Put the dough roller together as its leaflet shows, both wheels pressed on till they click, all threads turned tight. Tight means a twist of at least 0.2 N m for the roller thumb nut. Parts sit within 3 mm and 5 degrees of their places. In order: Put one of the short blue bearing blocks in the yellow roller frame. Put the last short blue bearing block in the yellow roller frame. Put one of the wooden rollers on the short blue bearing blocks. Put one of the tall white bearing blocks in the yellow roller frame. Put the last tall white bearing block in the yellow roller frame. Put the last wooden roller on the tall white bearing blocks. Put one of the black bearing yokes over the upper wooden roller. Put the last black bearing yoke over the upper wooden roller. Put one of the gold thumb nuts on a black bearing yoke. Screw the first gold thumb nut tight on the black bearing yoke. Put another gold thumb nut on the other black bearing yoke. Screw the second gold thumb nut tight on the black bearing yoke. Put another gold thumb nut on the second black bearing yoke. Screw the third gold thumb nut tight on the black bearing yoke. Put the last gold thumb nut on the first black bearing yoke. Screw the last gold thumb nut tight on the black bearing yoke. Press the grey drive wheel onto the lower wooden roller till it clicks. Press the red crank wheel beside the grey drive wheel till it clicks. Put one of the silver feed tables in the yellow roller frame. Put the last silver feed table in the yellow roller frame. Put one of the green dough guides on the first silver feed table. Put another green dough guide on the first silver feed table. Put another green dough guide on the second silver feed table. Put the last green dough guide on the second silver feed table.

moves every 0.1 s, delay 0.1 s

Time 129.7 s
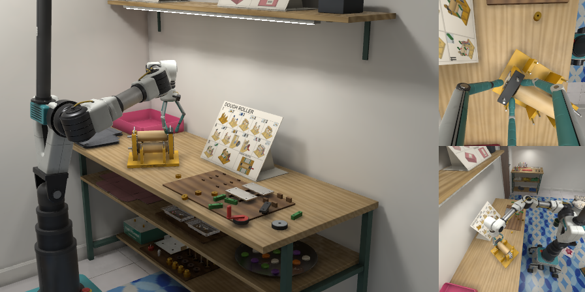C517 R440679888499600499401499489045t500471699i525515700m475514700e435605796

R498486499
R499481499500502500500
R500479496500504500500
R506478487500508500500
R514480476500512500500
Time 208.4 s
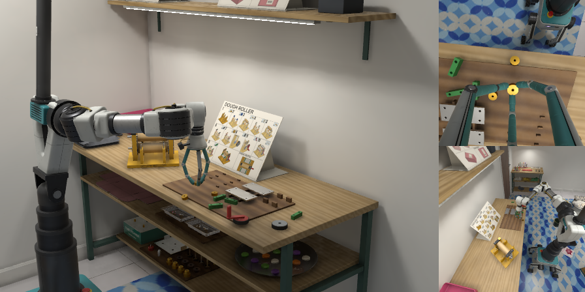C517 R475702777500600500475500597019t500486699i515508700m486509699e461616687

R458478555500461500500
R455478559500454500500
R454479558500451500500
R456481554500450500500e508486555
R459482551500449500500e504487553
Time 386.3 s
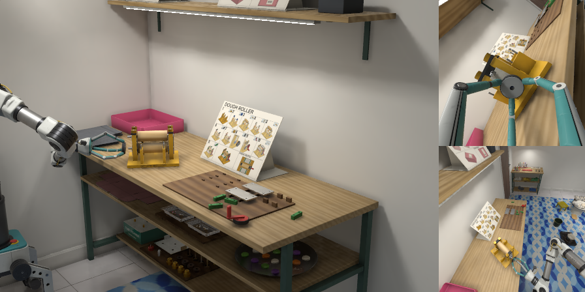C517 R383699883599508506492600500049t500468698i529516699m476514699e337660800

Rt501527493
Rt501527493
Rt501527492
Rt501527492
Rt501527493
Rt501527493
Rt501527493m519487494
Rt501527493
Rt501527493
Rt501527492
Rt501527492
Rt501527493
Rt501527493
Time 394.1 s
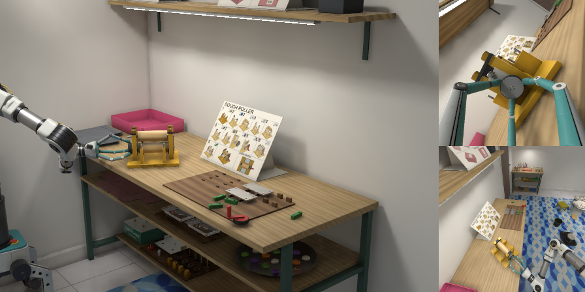C517 R390700885600498507502600500049t500468698i529516699m476514699e336663801

R492498499t501528492
R492498499t501528492
Rt501528492
Rt501528492
Rt501528492
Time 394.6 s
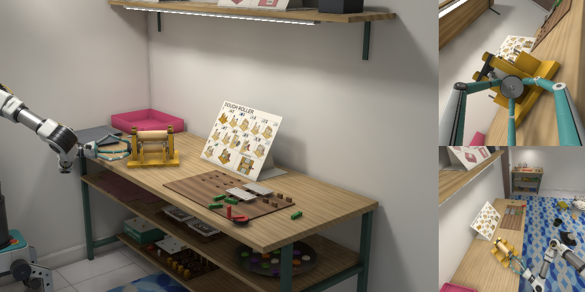C517 R389700884600498507502600500049t500468698i529516699m476514699e336663801

Rt501528492
Rt501528492
Rt501528492
Rt501528492
Rt501528492
R497498500t501528492
R499498501t501528492
R500498501t501528492
Rt501528492
R500499501t501528492
R500499500t501528492
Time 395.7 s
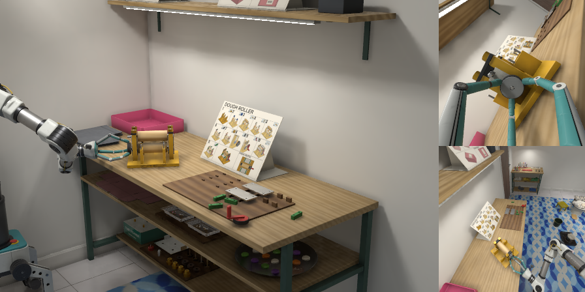C517 R389700884600498507502600500049t500468698i529516699m476514699e336663801

Rt501528492
Rt501528492
Rt501528492
Rt501528492
Rt501524494i471478489m515489496
Rt501510498i488489497m506495499
Rt500499500i501500500m499500500
Rt500499500m499501500
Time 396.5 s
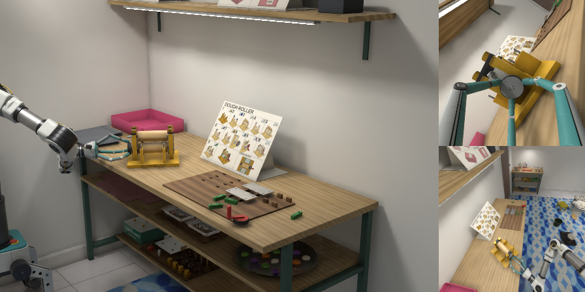C517 R389700884600498507502600500050t500468698i529516699m475514699e336663801

Rt500498500i502500500m499501500
Rt500498500i502500500m499501500
Rt500496500i504501500m496502500
Rt500493500i507504500m489506500
Ri505504500m491505500
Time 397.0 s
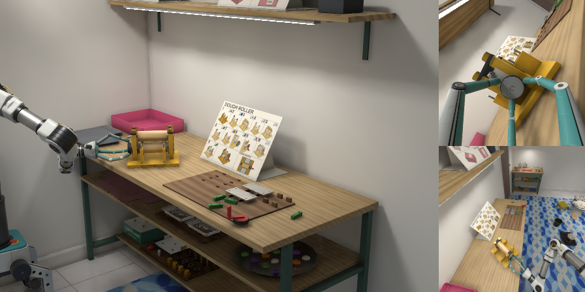C517 R390700884600498507502600500059t500463699i534518699m471516699e336663801

Rt500496501i502502501
hold
Ri499500500
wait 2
R493499500
R486498500
R478494499499500502500
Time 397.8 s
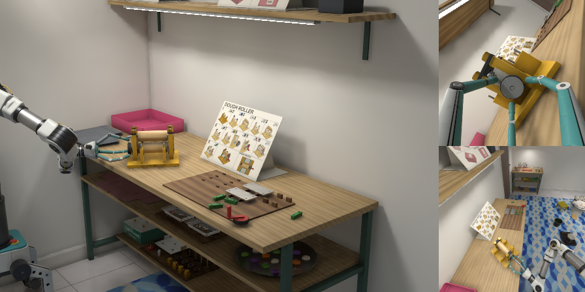C517 R389700884600498507502600500071t500457700i536521699m464520699e336663801

R475488498499500507500
R477476498499500516500
R482467498498500526500
R487459498498500535500
R488459500497499540500e500463477
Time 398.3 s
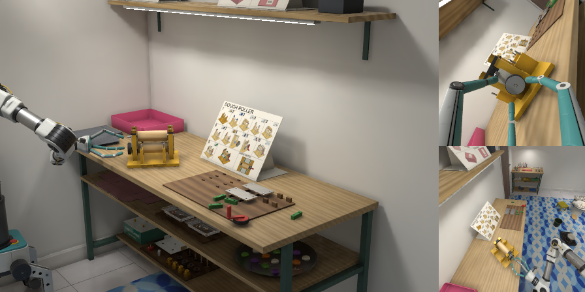C517 R382696883599512506488599499071t500457700i537521699m464520699e336661797

R487466506498498533500e496490485
R488477507498497523500e487523493
R492486502499499515500e479549498
R497489499499500510500e476559505
R499491496499501508500e474562512
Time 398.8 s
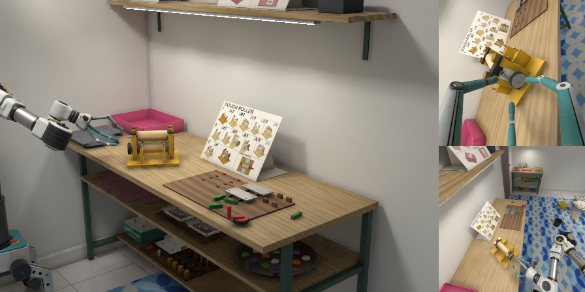C517 R377687885586551507450586496071t500457700i537521699m464520699e333660792

R500493495499501508500e475558516
R500493494499502508500e482544517
R499493495500502508500e488530517
R499493497500501507500e496516514
R498493499499500507500e503503510
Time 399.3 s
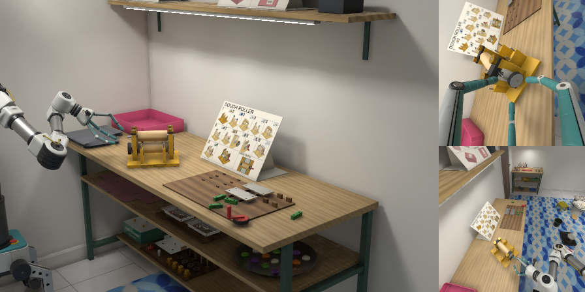C517 R377685883579561506439579495071t500457700i537521699m464520699e325680798

R498493500499500507500e509492505
R498489501499500511500e520469499
R498484501499500518500e531444493
R498480499498500525500e534430491
R497476498498500531500e532426495
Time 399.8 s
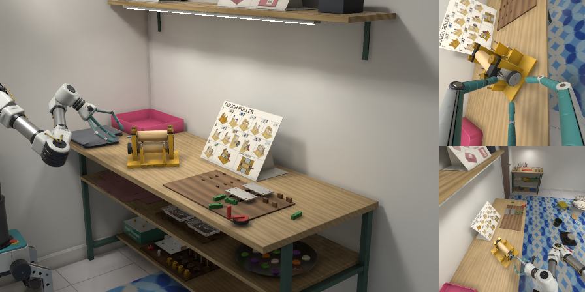C517 R376682883570571505429570495071t500457700i537521699m464520699e330674800

R496471498497500537500e528427499
R494466498498500541500e524428503
R493463499498500542500e520431506
R492464499499500539500e515437508
R491467499499500531500e510449507
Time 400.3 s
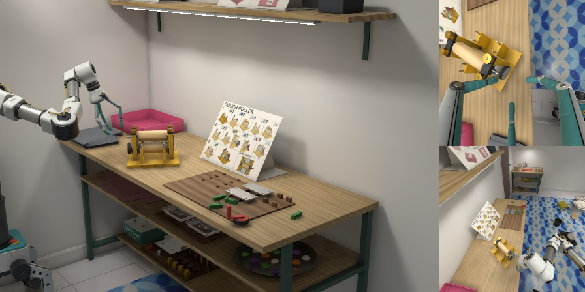C517 R373674882530595501405530493071t500457700i537521699m464520699e342646800

R492475499500500522500e505462503
R494484500500499513500e502475501
Re500485498
R498497500
hold
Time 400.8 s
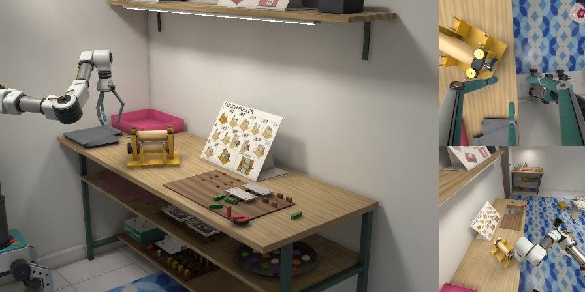C517 R369665882501600500400501493071t500457700i537521699m464520699e344631802

hold
hold
hold
B501497500
B503491500
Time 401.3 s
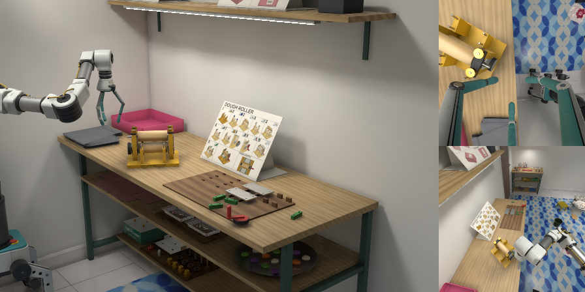C517 R369665882500600500400500493071t500457700i537521699m464520699e344630801

B506484500
B509476500
B512468500
B514462500
B517457500
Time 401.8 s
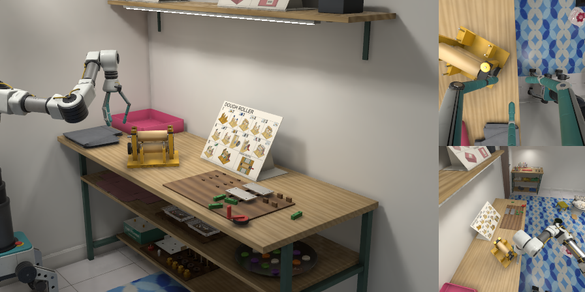C517 R379665875500600500400500493071t500457700i537521699m464520699e353630795

B519451500
B520446500
B522442500
B523439500
B524437500
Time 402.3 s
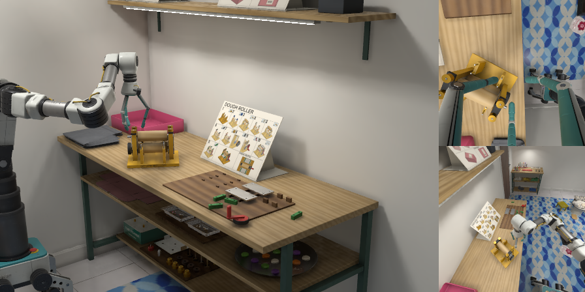C517 R404665856500600500400500493071t500457700i537521699m464520699e376630777

B525435500
B526433500
B525433500
B525434500
B524436500
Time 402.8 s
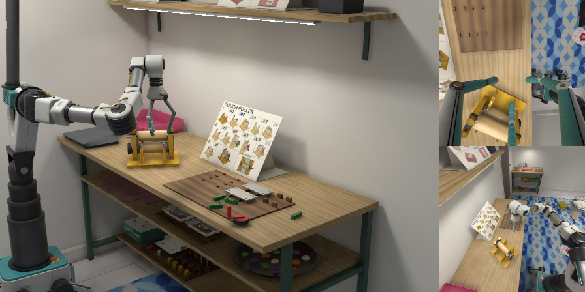C517 R435665833500600500400500493071t500457700i537521699m464520699e406630754

B523438500
B522441500
B521446500
B519451500
B517456500
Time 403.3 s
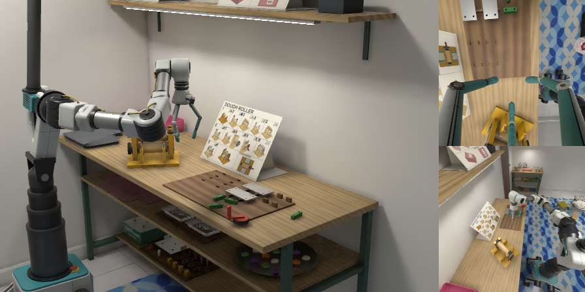C517 R462665812500600500400500493071t500457700i537521699m464520699e435630734

B514462500
B512469500
B509476500
B507483500
B504490500
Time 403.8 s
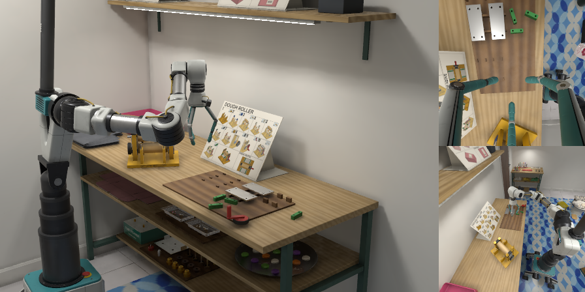C517 R477665801500600500400500493071t500457700i537521699m464520699e452630722

hold
hold
hold
hold
hold
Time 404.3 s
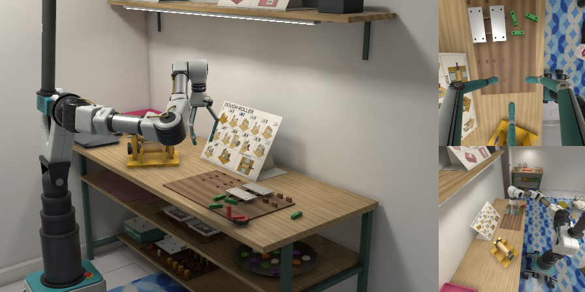C517 R478665801500600500400500493071t500457700i537521699m464520699e454630721

hold
hold
hold
hold
R499494499
R500490496e498491495
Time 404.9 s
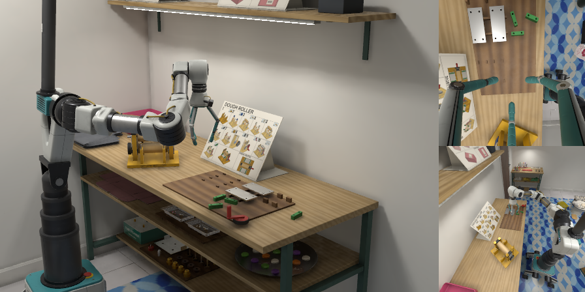C517 R479665800500600500400500493071t500457700i537521699m464520699e454630720

R504491486e493485484
R509498474e487481472
R516508457e479483459
R523516443e473493451
R527521432e469499449
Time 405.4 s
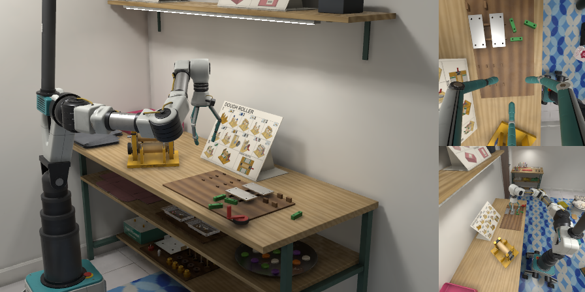C517 R481664793500600500400500493071t500457700i537521699m464520699e451624714

R528523427e468506452
R529524424e468507456
R529524424
R530524423
R530524424
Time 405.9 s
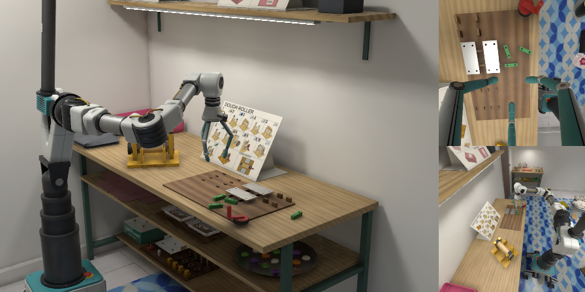C517 R493673765499600500400500493071t500457700i537521699m464520699e439625695

R529524424
R529524424
R529524424
R530524424
R529523426
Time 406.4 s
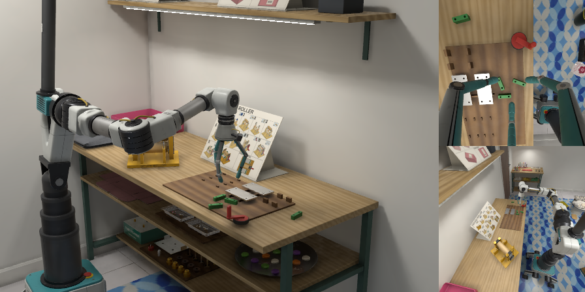C517 R505683735499600501400499493071t500457700i537521699m464520699e429627685

R526523431
R520524445
R513526462
R507528479
R503527491
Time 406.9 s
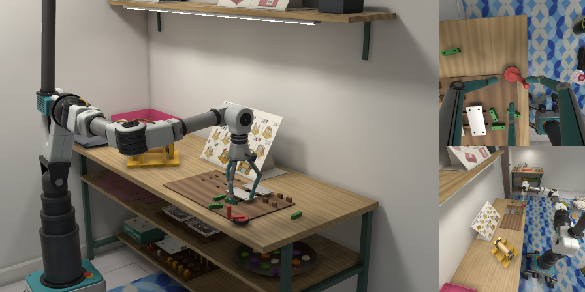C517 R515693711499600501400499493071t500457700i537521699m464520699e427628683

R500520497
hold
hold
hold
R498500500
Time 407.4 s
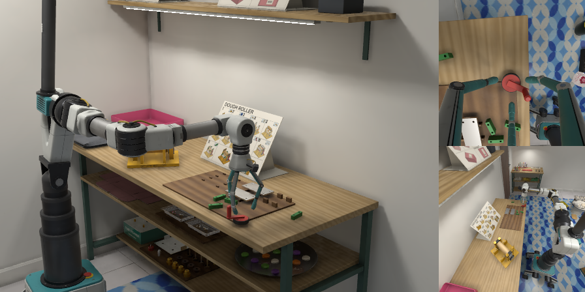C517 R516700708500600500400500493071t500457700i537521699m464520699e427628683

hold
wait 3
R499504502500498500500
R500510502500496500500
R500519502500495500500
R500525502500496500500
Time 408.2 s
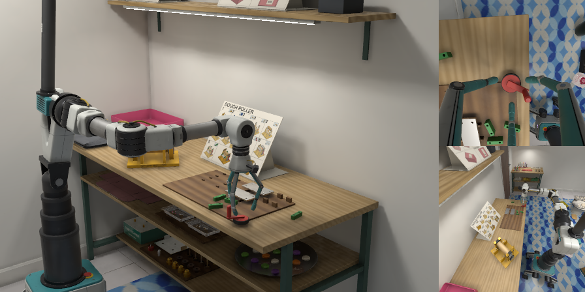C517 R516702708500600500400500491071t500457700i537521699m464520699e427629683

R499525501
R499521501
R499513501
hold
hold
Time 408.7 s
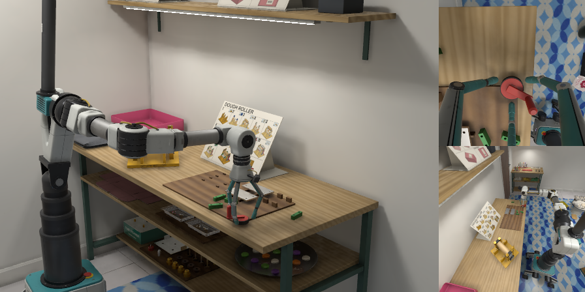C517 R517711709500600500401500488071t500457700i537521699m464520699e427630684

hold
hold
Rt500503500i498499500m502499500
R498499500t500505500i496498500m504498500
Rt500505500
Rt500505500i496498500m504498500
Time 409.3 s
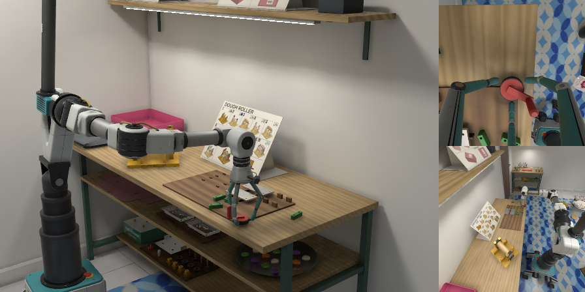C517 R517711709500600500401500488065t500461700i534520699m466519699e427630684

Rt500505500i496498500m504498500
Rt500505500i496498500
Rt500505500i496497500m504498500
Rt500505500i496497500m504498500
Rt500500499i496497500m499500500
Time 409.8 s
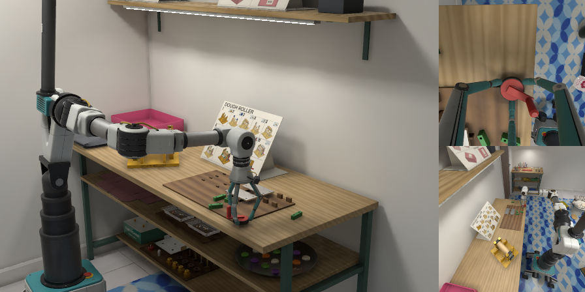C517 R517711709500600500401500488054t500467700i529517699m470517699e427630684

Rt500506498i493496498m507495498
Rt500517495i480489494m520488494
Rt500528492i469482488m533481488
Rt500529491i467480487m535479487
Rt500527492
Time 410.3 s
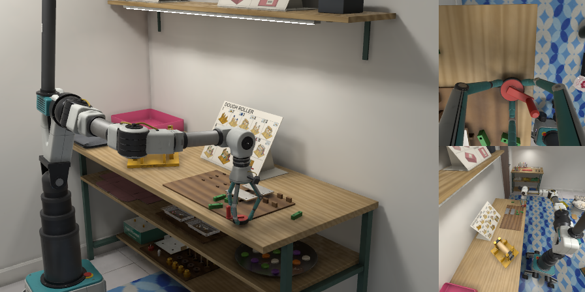C517 R517712709500600500401500488050t500470698i527516699m472518699e427630684

hold
Ri467480487
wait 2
R499493501
R499487501
R499480501
R498477500
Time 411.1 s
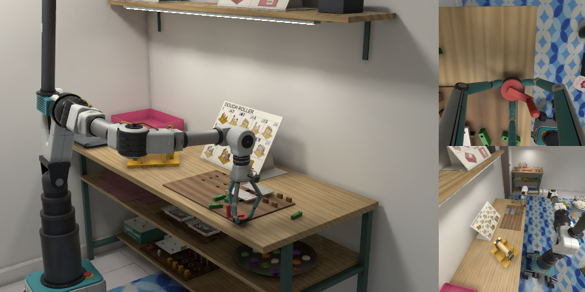C517 R517710709500600500401500488050t500470698i526516699m472518699e427630684

R498480500
R498487500500499500500
Rt500526493i466481487m534477487
hold
hold
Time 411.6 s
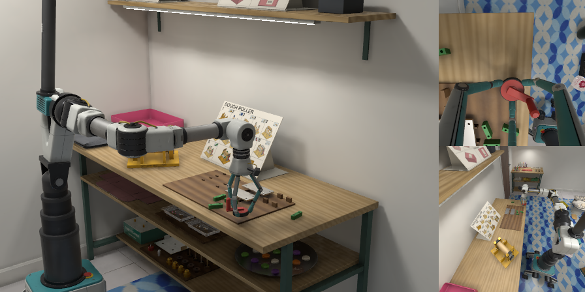C517 R517704709500600500401500487050t500470698i526516699m472517699e427629683

hold
hold
B498503500
B495509501
B490517502
B486525503
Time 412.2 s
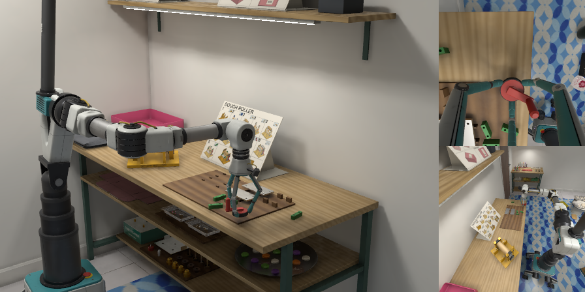C517 R516705709500600500401500487050t500470698i526517699m471517699e425629684

B483531504
B480536504
B476541505
Ri468480487m536478486 B473546506
B471551506
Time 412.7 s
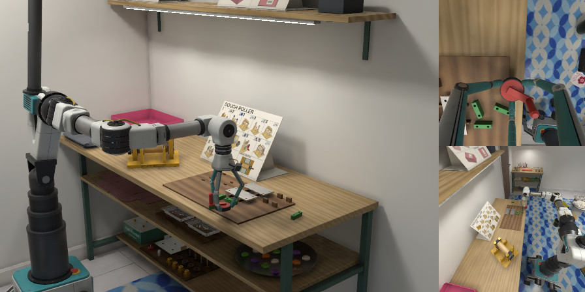C517 R499704722500600500401500485050t500470698i526517699m471517699e409629695

B469555506
B467557507
B466559507
B465561507
B464562507
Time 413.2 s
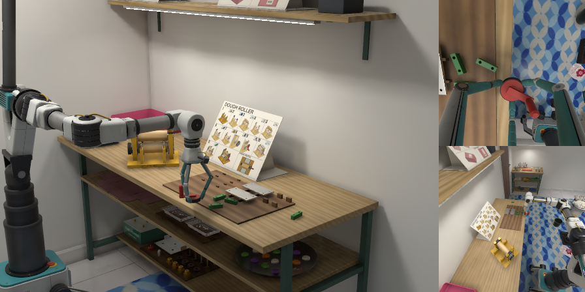C517 R470704742500600500402500483050t500470698i526516699m472517699e381629713

B464562508
B465561508
B467559507
B468556506
B470553506
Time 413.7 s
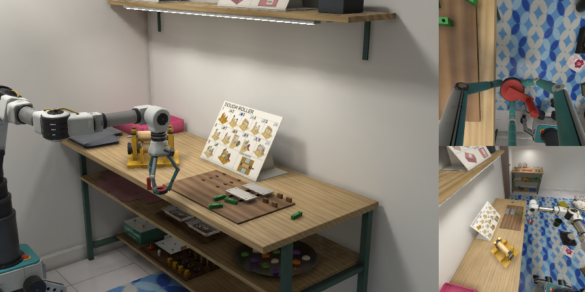C517 R437704764500600500402500480050t500470698i526516699m472517699e350629732

B472549506
B474545506
B477540505
Rt499525493i467480487m535477486 B481534504
B485527503
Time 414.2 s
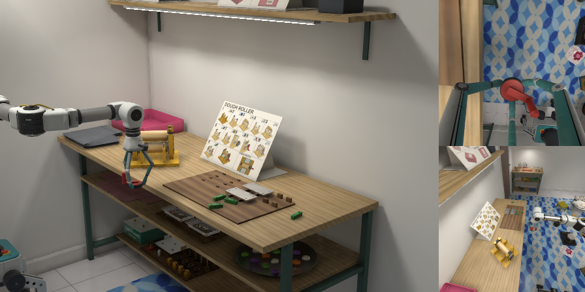C517 R411704780500600500402500478050t500470698i526516699m472517699e325629747

B488520502
B492514502
B496507501
hold
hold
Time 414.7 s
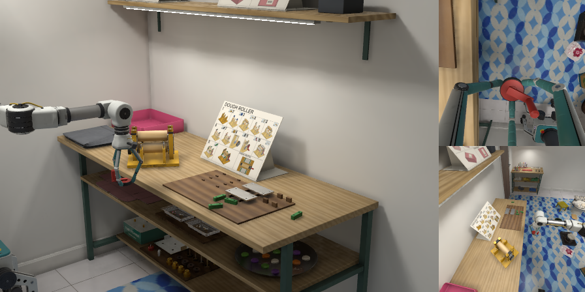C517 R401704786500600500403500477050t500470698i526516699m472517699e315629752

hold
hold
hold
R497491503
R497486506500500499500
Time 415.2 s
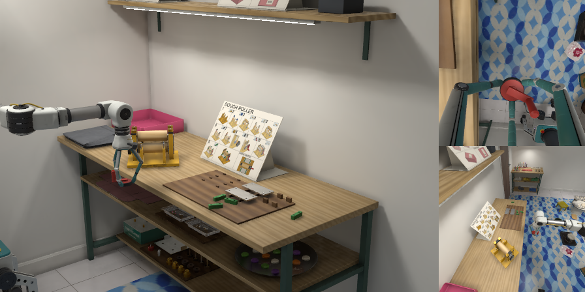C517 R402704785500600500403500477050t500470698i526516699m472517699e315629752

R493483519500501495500
R488484534501501490500
R482485553501502482500
R477486567502503474500
R473487578504504467500
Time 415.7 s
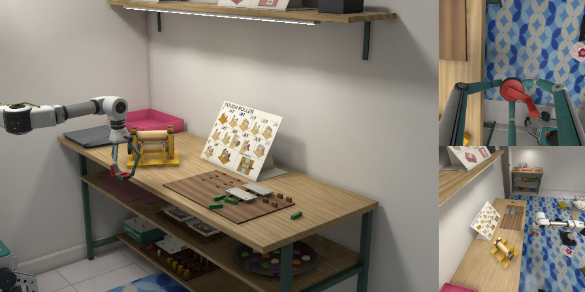C517 R400699794509600500403509478050t500470698i526516699m472517699e312628749

R470489582505504462500t499525494
R469490583507503459500
R469491583508502458500
R469492583509502457500
R471492582510501457500
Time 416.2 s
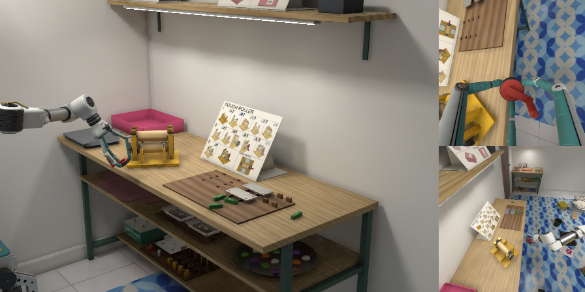C517 R394695824556583501418556485050t500470699i526516698m472517698e306626744

R472492583510501456500e542548548
R473491584510501456500
R474490586510501457500
R474491585509501460500
R476491578508501466500
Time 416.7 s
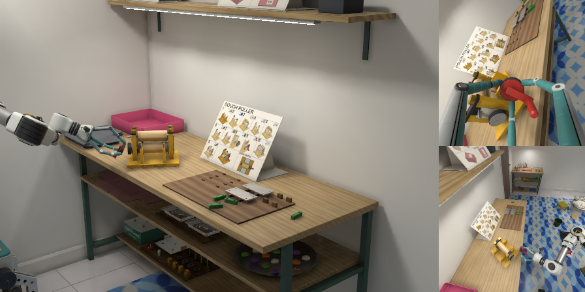C517 R386690856592539507462592494050t500470699i526516698m472517698e322645763

R480492567506501473500e519549576
R489493550504500481500
R501495532
R508497517
hold
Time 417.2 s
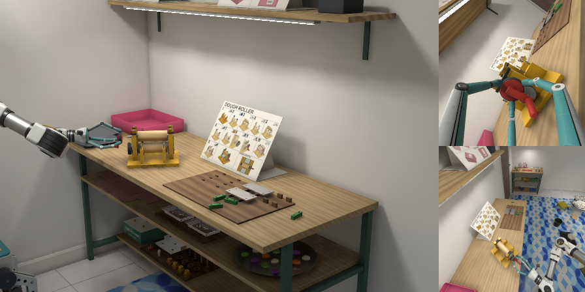C517 R381685881600505508495600502050t500470699i526516698m471517698e330664790

R504498503
Rt499525494i468481488m536477486
hold
R500499500
Rt499526493
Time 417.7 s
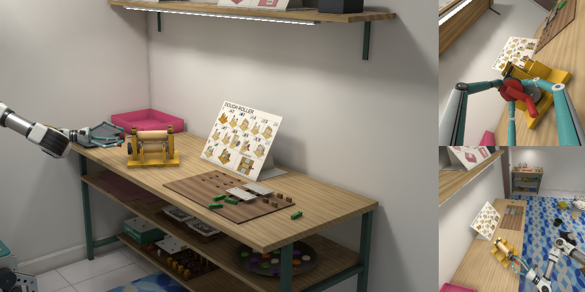C517 R383685883600503508497600502050t500469699i526516699m472516699e330664792

hold
hold
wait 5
R502500499500500498500
R504501498501500496500
R505502498
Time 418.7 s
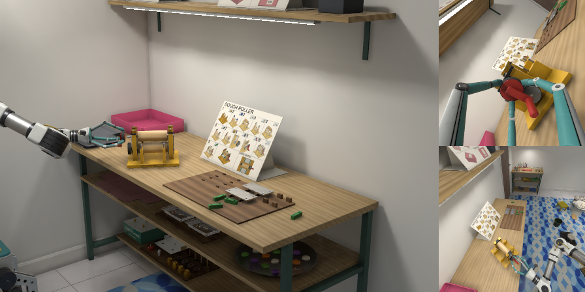C517 R384685883600502508497600502050t500470699i526516699m472516699e330664792

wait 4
Rt499526493i469482488m536477485
hold
hold
Rt499526493m535478486
hold
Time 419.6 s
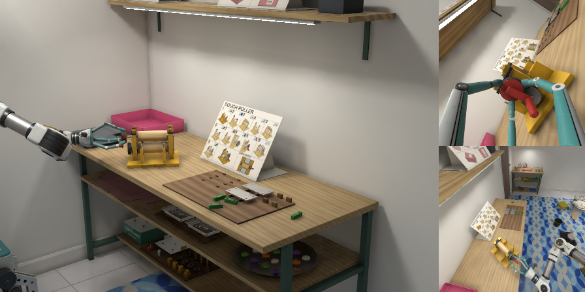C517 R385685883600500508500600503050t500470699i526515698m472517698e330664791

hold
R499498500499500499500
R499498501499501499500
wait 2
R500499501
R502499500
R503499501
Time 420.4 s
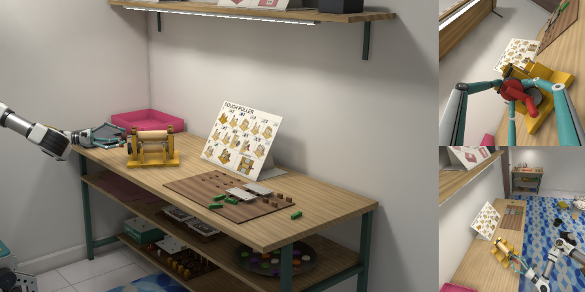C517 R386685883600499507501600502050t500470699i526515698m472517698e330664792

R503498500
R502498500
hold
R500499500
hold
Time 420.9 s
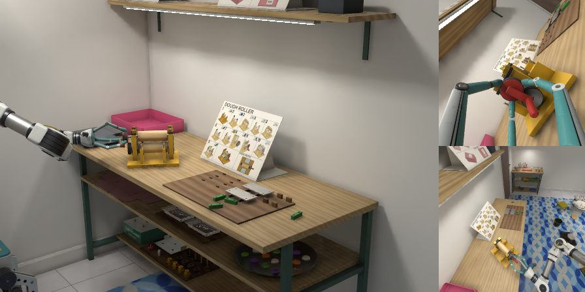C517 R387685883600499507501600502050t500470699i526516698m472517698e330664792

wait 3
R499499500
hold
hold
R502499500t499526493i470483489m535477486
R504499500
R507498501
R508498501
R508498501
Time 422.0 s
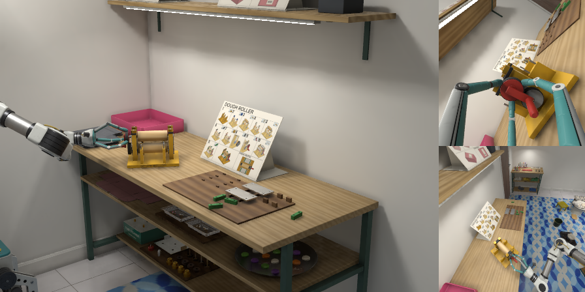C517 R389685883600499507501600502050t500470699i526516699m472516698e330664792

R508499501
R506499501
hold
hold
hold
